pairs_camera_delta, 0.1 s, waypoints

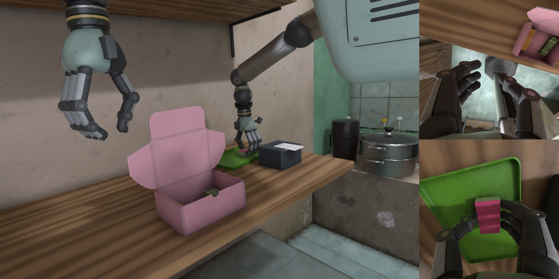R 163 44 1091, 11 97 20, 61 9 -79, 38, tips 0 -29 145, 23 27 146, 0 27 147, -23 27 146. L -167 -22 414, 9 97 22, 65 -23 73, 30, tips 0 25 145, 23 -23 147, 0 -23 147, -23 -23 147. Base. Camera 332, -9 -97 -22

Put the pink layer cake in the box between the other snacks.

R: position x=-4 y=-25 z=-19 rotation rx=+0.2 ry=+0.0 rz=+0.1 grip=-15 thumb thumb_x=+0 thumb_y=+4 thumb_z=-1 index index_x=+0 index_y=-2 index_z=+0 middle middle_x=+0 middle_y=-2 middle_z=+0 ring ring_x=+0 ring_y=-2 ring_z=+0 | L: position x=+0 y=+0 z=-1 rotation rx=+0.1 ry=+0.0 rz=+0.0 grip=+1 thumb thumb_x=+0 thumb_y=+1 thumb_z=+0 index index_x=+0 index_y=+1 index_z=+0 middle middle_x=+0 middle_y=+1 middle_z=+0 ring ring_x=+0 ring_y=+1 ring_z=+0 | base forward=+0 left=+0 turn_left=+0.0
